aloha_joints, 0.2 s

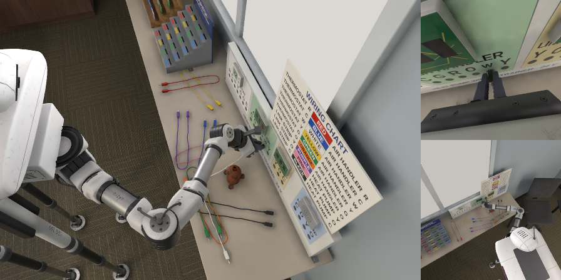R joints 48 94 -95 109 -128 59 64, 867 85 878, 70 13 -70, 19 -98 0, 11. Torso joints 566. Base. Camera 609 -462 1850, 6 52 -85, 99 -12 0
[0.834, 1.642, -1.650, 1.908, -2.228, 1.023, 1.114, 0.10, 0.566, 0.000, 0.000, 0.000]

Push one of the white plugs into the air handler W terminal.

[0.835, 1.635, -1.651, 1.911, -2.250, 1.017, 1.124, 0.25, 0.566, 0.000, 0.000, 0.000]
